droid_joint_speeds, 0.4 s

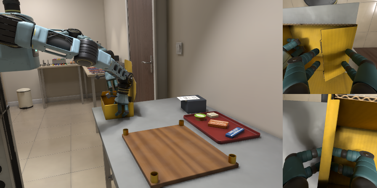R joints 73 -1 -115 41 105 -73 -51, 483 -48 4, -25 -6 -97, -6 100 -5, 3, tips 19 -11 107, 19 8 105, -19 4 104, -19 -17 108. L joints 91 33 -115 93 85 -59 -33, 503 123 107, 11 -7 -99, 9 99 -6, 62, tips 19 45 131, 19 -34 131, -19 -34 131, -19 39 131. Torso joints 767. Base. Camera 236 -1130 401, 32 92 -24, 94 -34 -4

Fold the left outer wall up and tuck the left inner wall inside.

[0.00, 0.00, 0.00, 0.00, 0.00, 0.00, 0.00, 1.00, 0.000, 0.000, 0.000, 0.000, 0.000, 0.000, 0.000, 0.000, 0.000, 0.000, 0.000, 0.000, -0.09, 0.00, 0.06, -0.08, 0.10, 0.06, -0.13, 0.36, 0.000, 0.010, 0.003, 0.000, -0.023, 0.001, 0.000, -0.024, 0.001, 0.000, 0.022, 0.001, 0.000, 0.000, 0.000, 0.000]
